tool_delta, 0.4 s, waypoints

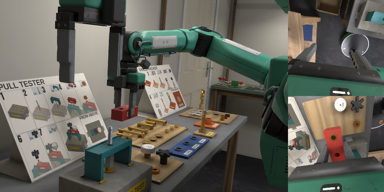R -47 221 946, 0 100 0, 88 0 -48, 40. L -77 55 487, 0 100 0, 46 0 89, 110. Camera 403, 1 18 98, 100 -6 0

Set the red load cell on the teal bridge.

R383553454500500500490 L500500500500500500500
